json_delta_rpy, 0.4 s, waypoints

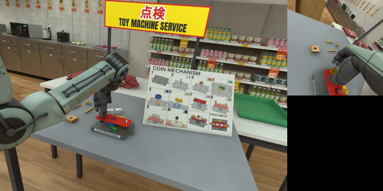R 494 -146 70, 0 0 -100, 87 50 0, 42, tips 19 24 148, 31 86 149, 8 86 149, -13 49 79. Base. Camera -176 -342 419, 94 2 -35, 6 -99 10

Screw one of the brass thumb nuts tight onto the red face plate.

{"arm": {"position": {"x": 18.2, "y": 27.0, "z": 0.1}, "rotation": {"roll": 0.0, "pitch": -0.1, "yaw": 0.0}, "grip": 0.34, "thumb": {"thumb_x": 1.6, "thumb_y": 3.8, "thumb_z": 0.4}, "index": {"index_x": 0.0, "index_y": -0.2, "index_z": 0.0}, "middle": {"middle_x": 0.0, "middle_y": -0.6, "middle_z": 0.0}, "ring": {"ring_x": 0.0, "ring_y": 0.0, "ring_z": 0.1}}, "base": {"forward": -0.1, "left": 0.0, "turn_left": 0.0}}
